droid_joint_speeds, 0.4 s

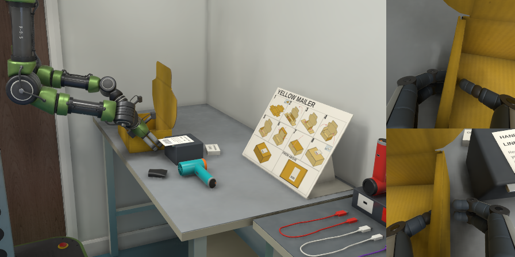R joints 12 -13 90 56 -60 44, 501 -217 818, 64 -3 -77, -6 -100 -1, 14, tips 0 -20 130, 12 12 129, -12 11 130. L joints -21 -5 85 33 -43 79, 528 49 815, 58 9 -81, 0 -99 -11, 13, tips 0 22 127, 12 -8 132, -12 -8 132. Torso joints 732. Base. Camera -79 -1746 1429, 41 86 -31, 90 -43 0

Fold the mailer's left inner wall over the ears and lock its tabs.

[0.00, 0.01, -0.01, 0.00, 0.00, 0.00, 0.42, 0.000, -0.067, 0.038, 0.000, 0.072, 0.038, 0.000, 0.075, 0.038, 0.00, 0.01, -0.01, 0.00, 0.00, 0.00, 0.37, 0.000, 0.063, 0.046, 0.000, -0.094, 0.036, 0.000, -0.095, 0.035, 0.000, 0.000, 0.000, 0.000]
